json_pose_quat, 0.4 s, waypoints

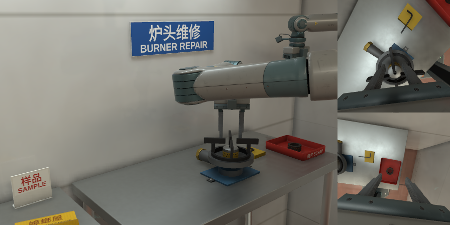R 586 -278 287, 0 0 -100, 0 -100 0, 84. L 578 128 129, -2 2 -100, -70 -71 0, 60. Base. Camera -298 1096 559, 77 -59 -24, -61 -79 -2
{"right": {"position": [0.586, -0.278, 0.287], "rotation": [0.002, -1.000, 0.001, -0.001], "gripper": 0.084}, "left": {"position": [0.578, 0.128, 0.129], "rotation": [0.005, -0.925, 0.380, 0.013], "gripper": 0.060}, "base": [0.000, 0.000, 0.000]}

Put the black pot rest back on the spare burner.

{"left": {"position": [0.576, 0.132, 0.166], "rotation": [0.006, -0.925, 0.380, 0.013]}}
